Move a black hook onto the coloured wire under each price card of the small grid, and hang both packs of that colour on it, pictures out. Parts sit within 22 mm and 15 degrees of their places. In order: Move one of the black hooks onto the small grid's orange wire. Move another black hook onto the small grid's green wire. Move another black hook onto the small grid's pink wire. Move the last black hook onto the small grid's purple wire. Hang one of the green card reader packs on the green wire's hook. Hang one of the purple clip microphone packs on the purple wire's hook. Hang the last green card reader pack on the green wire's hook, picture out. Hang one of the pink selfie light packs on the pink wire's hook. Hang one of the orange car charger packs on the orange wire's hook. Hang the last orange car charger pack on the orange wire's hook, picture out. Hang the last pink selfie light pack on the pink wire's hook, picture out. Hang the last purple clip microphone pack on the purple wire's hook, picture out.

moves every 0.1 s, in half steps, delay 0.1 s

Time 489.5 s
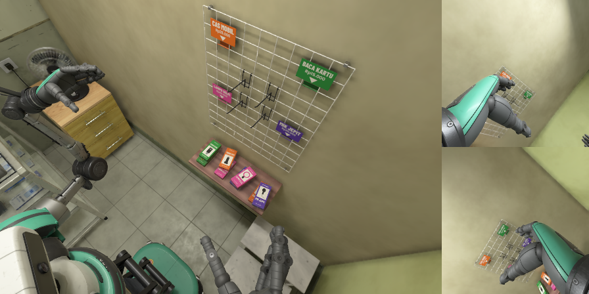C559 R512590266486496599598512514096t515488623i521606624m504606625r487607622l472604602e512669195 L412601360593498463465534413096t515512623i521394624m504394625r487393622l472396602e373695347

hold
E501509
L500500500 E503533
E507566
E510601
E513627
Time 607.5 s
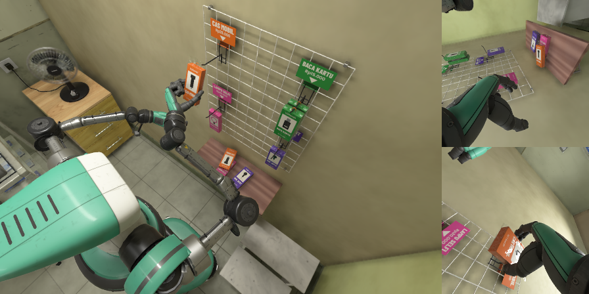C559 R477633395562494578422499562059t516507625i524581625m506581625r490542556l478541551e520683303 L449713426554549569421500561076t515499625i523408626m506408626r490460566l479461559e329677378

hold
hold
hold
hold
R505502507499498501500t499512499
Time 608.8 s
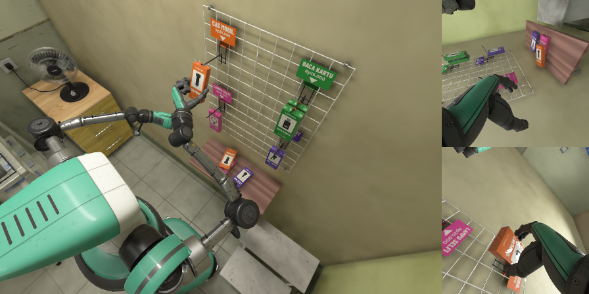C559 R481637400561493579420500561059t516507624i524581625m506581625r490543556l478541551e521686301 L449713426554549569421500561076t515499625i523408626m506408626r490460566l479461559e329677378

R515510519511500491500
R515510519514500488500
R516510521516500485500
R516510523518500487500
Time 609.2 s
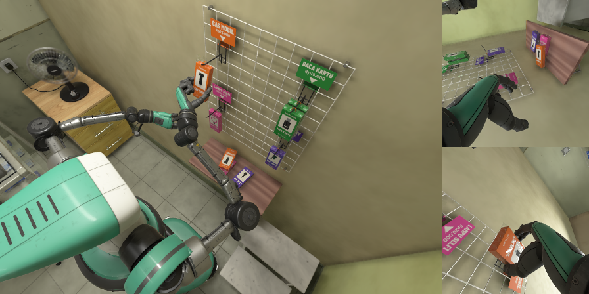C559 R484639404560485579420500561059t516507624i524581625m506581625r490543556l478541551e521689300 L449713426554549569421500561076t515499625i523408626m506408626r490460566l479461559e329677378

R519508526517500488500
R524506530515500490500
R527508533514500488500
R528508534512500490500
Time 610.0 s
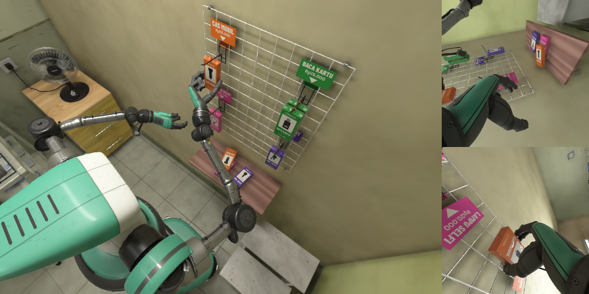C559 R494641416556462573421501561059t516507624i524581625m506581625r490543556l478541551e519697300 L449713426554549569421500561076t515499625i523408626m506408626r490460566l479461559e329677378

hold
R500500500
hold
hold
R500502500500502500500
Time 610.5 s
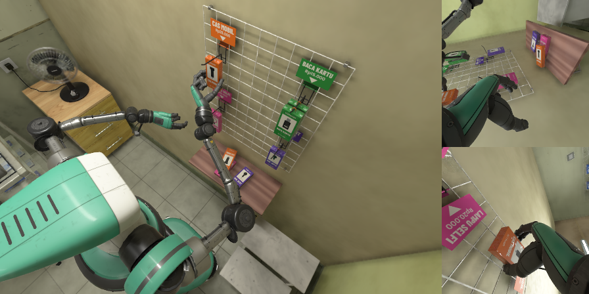C559 R495642417555459573420500560059t516507624i524581625m506581625r490543556l478541551e519697300 L449713426554549569421500561076t515499625i523408626m506408626r490460566l479461559e329677378

R500506500501502501500
R499508499
R499506499503502500500
hold
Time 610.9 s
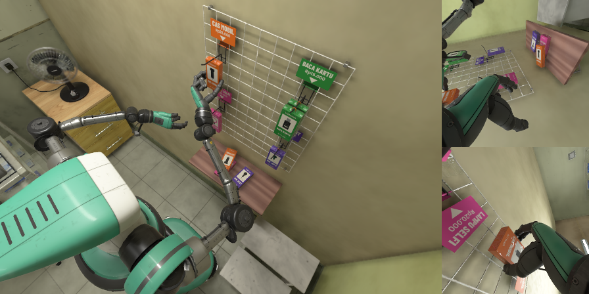C559 R495643417556459572421500561059t516507624i524581625m506581625r490543556l478541551e518699300 L449713426554549569421500561076t515499625i523408626m506408626r490460566l479461559e329677378

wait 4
Rt500506500i500497500m500497500
Rt501500500i500499500m500499500
Rt500499500i500501500m500501500
Rt500499500i500502500m500502500
R501500499t500499500i500503500m500503500
Rt500498500i500503500m500503500
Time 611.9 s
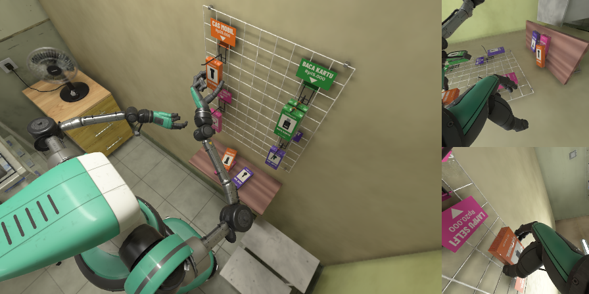C559 R495643417557459571421499562063t516505624i524582625m506582625r490543556l478541551e517700300 L449713426554549569421500561076t515499625i523408626m506408626r490460566l479461559e329677378

Rt500493500i500509500m500509500r500499504l500499503
Rt500496500
Rt500499500r500498507l501498506
Rl501499503
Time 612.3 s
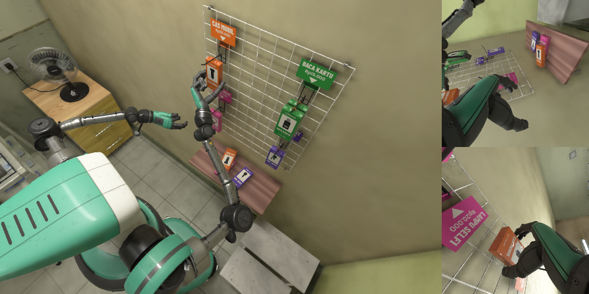C559 R495643417557459571421499562076t515500624i524590626m507590625r490542559l478541553e517700300 L449713426554549569421500561076t515499625i523408626m506408626r490460566l479461559e329677378

Rr500500503
Rr500500502l500500502
R496502496r500500502
R491506489r500500502
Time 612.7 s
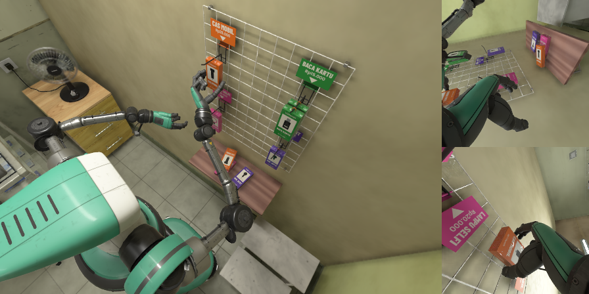C559 R495643417557459571421499562076t515501624i524592626m507592625r490541564l478539557e517700300 L449713426554549569421500561076t515499625i523408626m506408626r490460566l479461559e329677378

R479514475497500503500r500500502l500500502
R466524457493500505500
R452534440486500512500
R443538426477500519500
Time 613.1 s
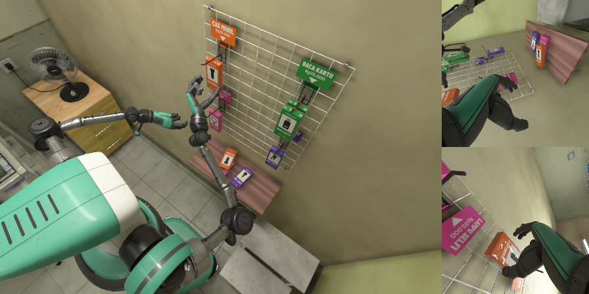C559 R490647411557462573421499562076t515501624i524592626m507592625r490541566l478539559e517703298 L449713426554549569421500561076t515499625i523408626m506408626r490460566l479461559e329677378

R442546424474502534500l501500500
R449554431478506548500
R467560447487510561500e469544504
R485558467495514567500e484526499
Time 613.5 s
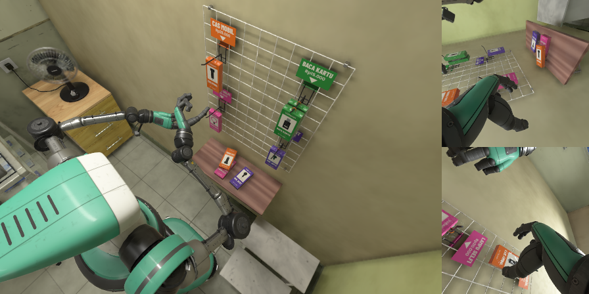C559 R480658396565490575424488564076t515501624i524592626m507592625r490541566l479539559e516709296 L449713426554549569421500561076t515499625i523408626m506408626r490460566l479461559e329677378

R501558479504518569500e490518496
R506556484505518571500e477532495
R506556484507518569500e474534495
R506554484507518569500e473536494
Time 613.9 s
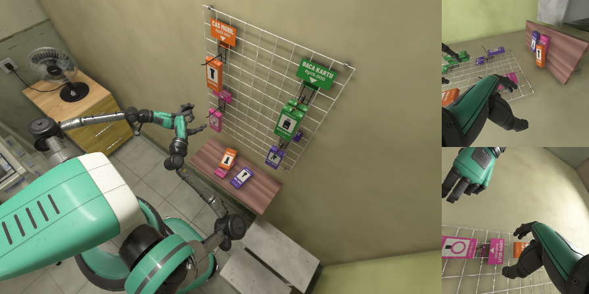C559 R479669392570518569442458570076t515501624i524592626m507592625r490541566l479539559e512715295 L449713426554549569421500561076t515499625i523408626m506408626r490460566l479461559e329677378

R506556484505518568500e480530492
R509556484505518568500e477532490
R509556484507518569500e483526487
R512558484507520569500e475534483
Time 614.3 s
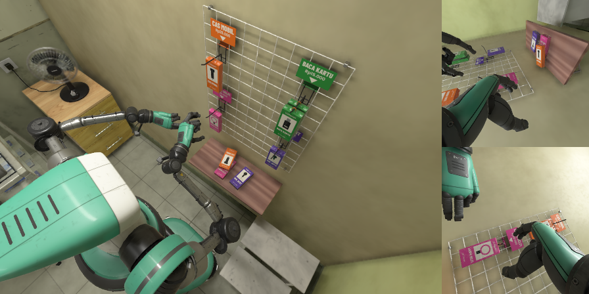C559 R481683388560551561482434573076t515501624i524592626m507592625r490541566l479539559e507722293 L449713426554549569421500561076t515499625i523408626m506408626r490460566l479461559e329678378

R512564484508526565500e461544480
R514572485508532562500e463540482
R515576487508538559500e468532484
R518580487509542555500e460532487
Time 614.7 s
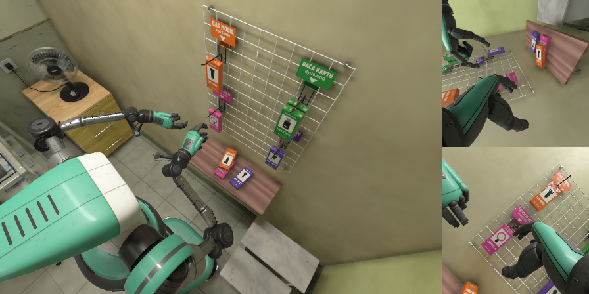C559 R482696385544570556522431569076t515501624i524592626m507592625r490541566l479539559e501730289 L449713426554549569421500561076t515499625i523408626m506408626r490460566l479461559e329677378

R518582487509548552500e446538488
R519584488506552549500e437534491
R521584489506554546500e436528495
R522588491506554546500e439526495
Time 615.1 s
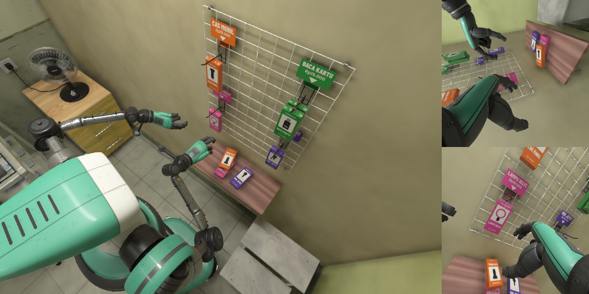C559 R486715381531582547570447547076t515501624i524592626m507592625r490541566l479539559e491736286 L449713426554549569421500561076t515499625i523408626m506408626r490460566l479461559e329677378

R527590498507554545500e457516499
R536590506512554543500e478504506
R546588515513552539500e502492513
R555586523513550533500e521484522
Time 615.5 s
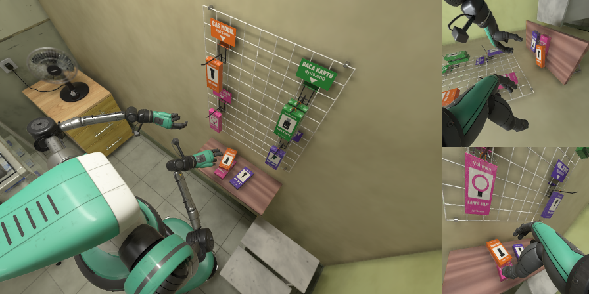C559 R492734381521588543595471512076t515501624i524592626m507592625r490541566l479539559e482740286 L449713426554549569421500561076t515499625i523408626m506408626r490460566l479461559e329677378

R559578533514548526500e528476529
R561574540515544522500e524472533
R560564542515540519500e523468535
R554556539513534518500e523466537
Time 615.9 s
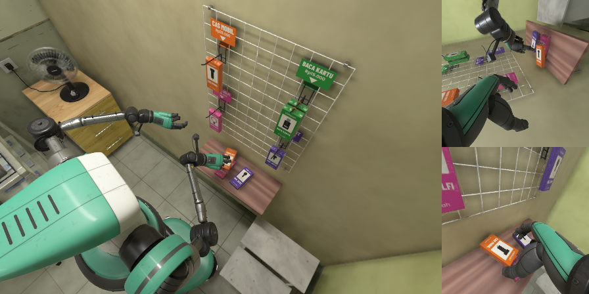C559 R503751388519587545597489478076t515501624i524592626m507592625r490541566l479539559e486736291 L449713426554549569421500561076t515499625i523408626m506408626r490460566l479461559e329677378

R544546530512528514500e518470530
R530532520507518510500e512480522
R517516511504510504500e505488513
Re503496506
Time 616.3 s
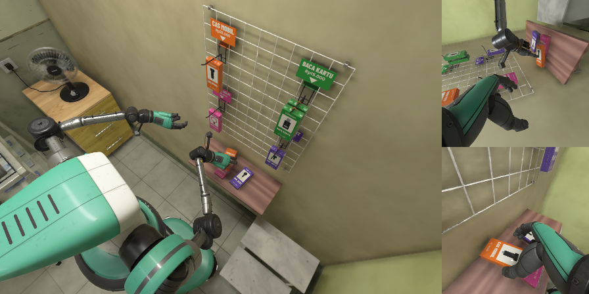C559 R511759394520586547593499462076t515501624i524592626m507592625r490541566l479539559e490730298 L449713426554549569421500561076t515499625i523408626m506408626r490460566l479461559e329677378

hold
R500498500500500500500
hold
hold
hold
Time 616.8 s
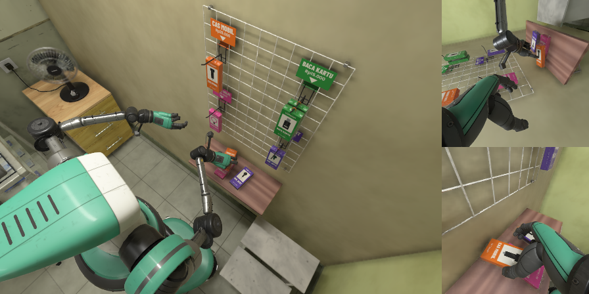C559 R511760394520586547592500460076t515501624i524592626m507592625r490541566l479539559e490729299 L449713426554549569421500561076t515499625i523408626m506408626r490460566l479461559e329677378

R501506501
R503512506499502501500e505490507
R505524513e509482514
R508530518499502501500e509478519
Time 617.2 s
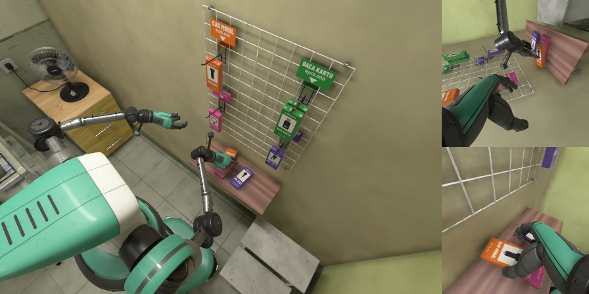C559 R512761395520586547592500460076t515501624i524592626m507592625r490541566l479539559e490728299 L449713426554549569421500561076t515499625i523408626m506408626r490460566l479461559e329677378

R509536519e506478520
R508534518e506478520
R506526514e505482515
R506516508e503488511
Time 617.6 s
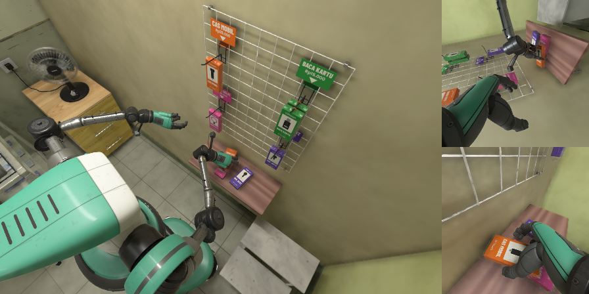C559 R513769399520587546591500459076t515501624i524592626m507592625r490541566l479539559e492724303 L449713426554549569421500561076t515499625i523408626m506408626r490460566l479461559e329677378

R503506503
R501502501
hold
hold
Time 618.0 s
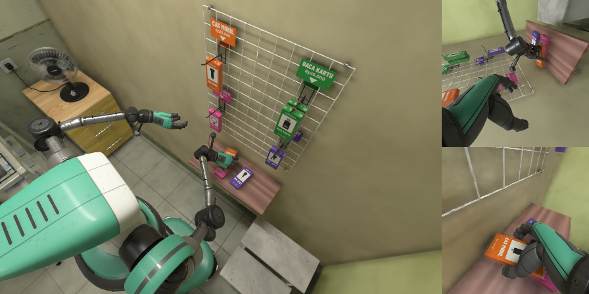C559 R514771400520587546591500460076t515501624i524592626m507592625r490541566l479539559e492722304 L449713426554549569421500561076t515499625i523408626m506408626r490460566l479461559e329677378

Rt500504500i500498500m500497500
Rt500506500i500496500m500495500
Ri500496500m500495500
Rt499506500i500496500m500495500
Rt499505500i500495500m500495500
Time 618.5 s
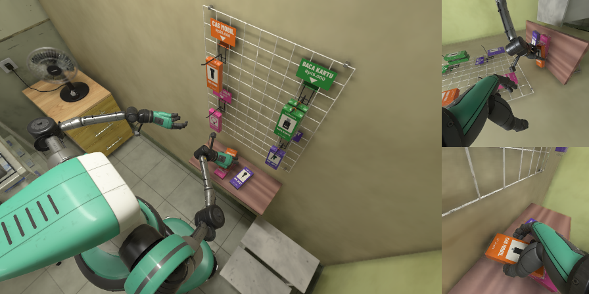C559 R514771400520587546591500460066t516506624i524588626m506587625r490541566l479539559e492722304 L449713426554549569421500561076t515499625i523408626m506408626r490460566l479461559e329677378

Rt500505500i500495500m500495500
Rt500499500i500495500m499500500
Rt500503500i500499500m500499500
Rt500508500i499499500m500497500r500500498l500500499
Rt501514499i499497500m500495499r500500497l500500497
Ri499495500m500494499
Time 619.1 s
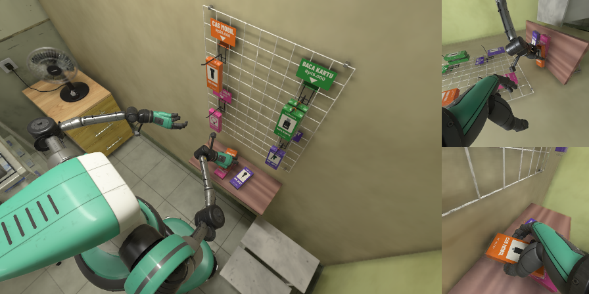C559 R514771400520587546591500460061t515509624i524585626m506585625r490541566l479539559e492722304 L449713426554549569421500561076t515499625i523408626m506408626r490460566l479461559e329677378

Ri500494500m500493499r500500497l501500497
Ri500493499r500500497
Ri500493500l501501498
Rt500512499i500494500r500500497l500500498
hold
Rr500501497l500500498
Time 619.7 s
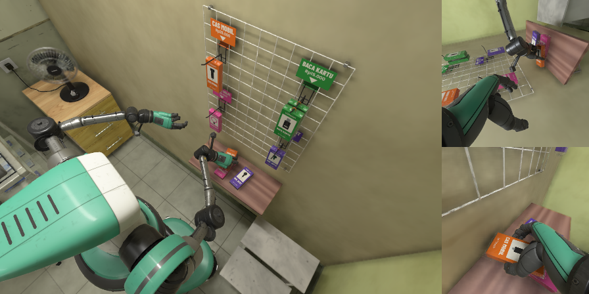C559 R514771400520587546591500460059t515510624i524584626m506584625r490540560l479540554e492722304 L449713426554549569421500561076t515499625i523408626m506408626r490460566l479461559e329677378

R499496499
R497488494499498499500
R493476490498492496500r500501498l500501499e522500488
R482458478495484487500e536504476
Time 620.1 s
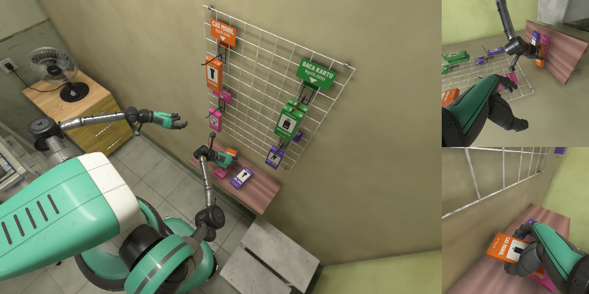C559 R513769399520587546592500460059t515510624i524584626m506584625r490541558l479540552e493722304 L449713426554549569421500561076t515499625i523408626m506408626r490460566l479461559e329677378

R470446467495476476500e541508465
R454448452493468461500e541512456
R444458443492462449500r499501499l500501499
R438466437492458441500
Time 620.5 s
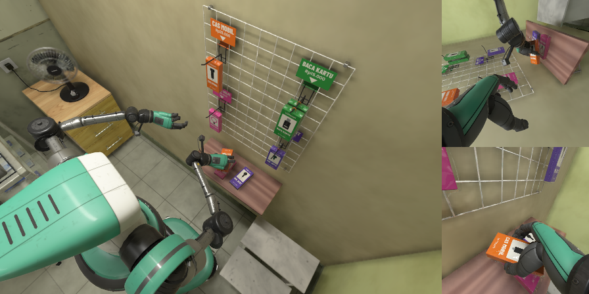C559 R507759392529583547595479478059t515510624i524584626m506584625r490542556l478541551e500724298 L449713426554549569421500561076t515499625i523408626m506408626r490460566l479461559e329677378

R438470437493458439500
R441472437495458438500e541488467
R441474437495458438500e537490466
R443472438492458438500e527504454
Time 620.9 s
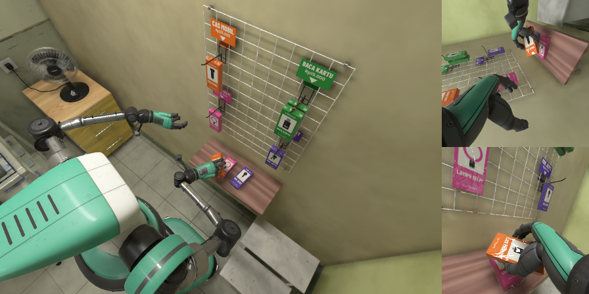C559 R495751380546569556580441506059t515510624i524584626m506584625r490543556l478542551e508724289 L449713426554549569421500561076t515499625i523408626m506408626r490460566l479461559e329677378

R441470440492458438500e519516441
R441460443492458438500e523512437
R444450448491458439500e536488449
R452428461485458443500e550460470
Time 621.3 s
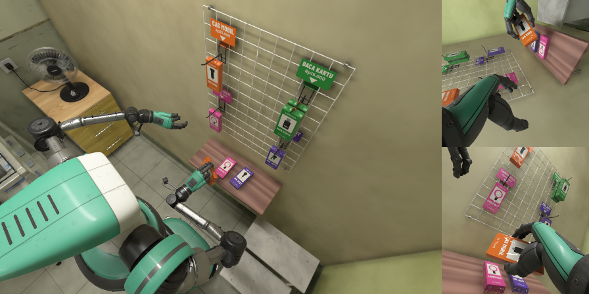C559 R484743368554551567544415529059t515510624i524584626m506584625r490543556l478542551e514725278 L449713426554549569421500562076t515499625i523408626m506408626r490460566l479461559e329677378

R458410475480460446500e557436485
R466396493476466453500e552430497
R475386507474474460500e544426505
R482382516475480468500e536426514
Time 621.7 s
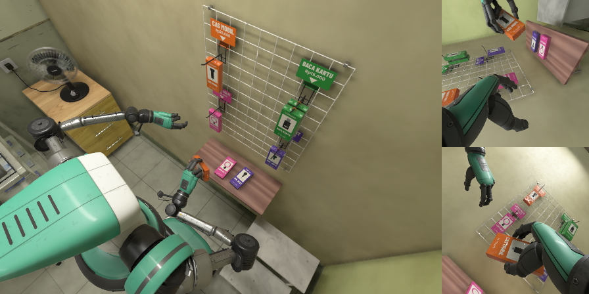C559 R476724364552542574503412548059t515510624i524584626m506584625r490543556l478542551e524715274 L449713426554549569421500561076t515499625i523408626m506408626r490460566l479461559e329677378

R485382522474482473500e530422520
R488382524474482476500e524418525
R490382526472484477500e522412526
R491384527472484480500e518404525
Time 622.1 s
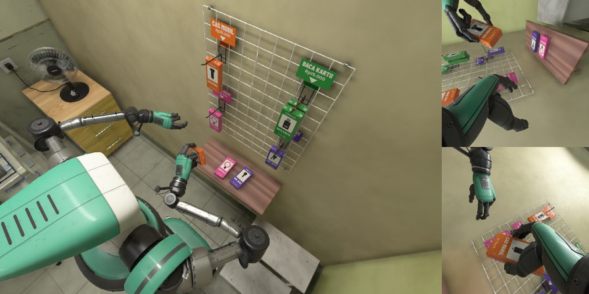C559 R473701369551546573479424562059t515510624i524584626m506584625r490543556l478542551e530699278 L449713426554549569421500561076t515499625i523408626m506408626r490460566l479461559e329677378

R494384530472482480500
R497384533470480483500
R500384535468478484500e500398506
R501386537467478486500e495398506 Le501500501
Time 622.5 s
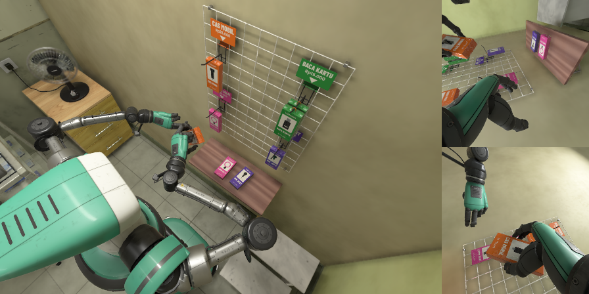C559 R472678375549553569461443572059t515510624i524584626m506584625r490543556l478542551e533679283 L449713426554549569421500561076t515499625i523408626m506408626r490460566l479461559e329677378

R503386538468478487500t502512500e486408509
R503386538467478488500e477414516
R503386541467478488500e467416524
R503388541466476487500e457424534
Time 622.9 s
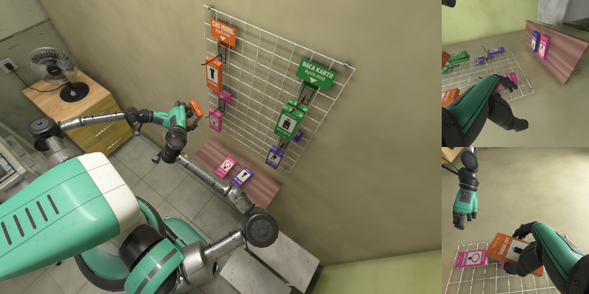C559 R473655383545563563445465576059t516510625i524584626m506584625r490543556l478542551e530660285 L449713426554549569421500561076t515499625i523408626m506408626r490460566l479461559e329677378

R507392542466474487500
R516410542463470487500t499512499
R524432542464470489500e438448546
R524454533471474493500e446460535
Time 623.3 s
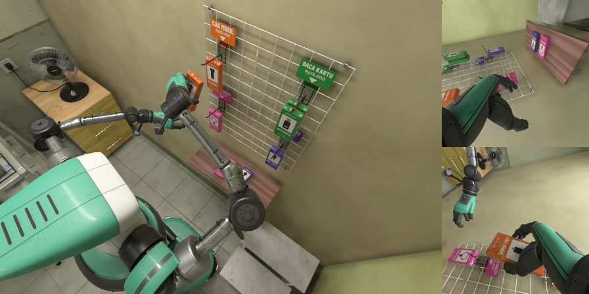C559 R474637391541573554431486571059t516510625i524584626m506584625r490543556l478542551e519645294 L449713426554549569421500561076t515499625i523408626m506408626r490460566l479461559e329677378

R519472521481482496500
R510488510491492497500
hold
hold
